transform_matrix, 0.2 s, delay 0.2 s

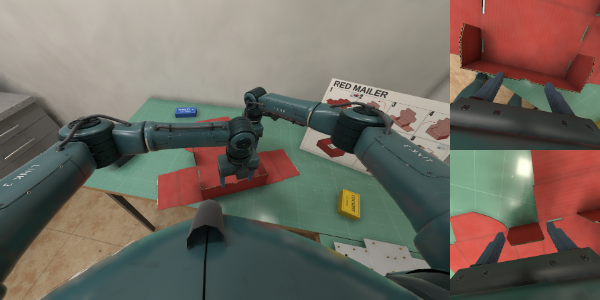R 585 -149 49, 0 0 -100, -98 -19 0, 82. L 381 -65 86, 1 0 -100, 19 -98 0, 81. Base. Head -5 49. Camera 105 -5 552, 66 -5 -75, -8 -100 0
right matrix: 0.189 -0.982 -0.004 0.585 -0.982 -0.189 -0.004 -0.149 0.004 0.004 -1.000 0.049; gripper: 0.082
left matrix: 0.982 0.186 0.006 0.381 0.186 -0.983 0.001 -0.065 0.006 0.000 -1.000 0.086; gripper: 0.081
base: 0.000 0.000 0.000
head: -0.081 0.850

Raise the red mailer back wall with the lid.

right matrix: 0.190 -0.982 -0.003 0.571 -0.982 -0.190 -0.003 -0.152 0.002 0.004 -1.000 0.054
left matrix: 0.982 0.187 0.003 0.382 0.187 -0.982 -0.002 -0.065 0.003 0.003 -1.000 0.073; gripper: 0.080
head: -0.080 0.850
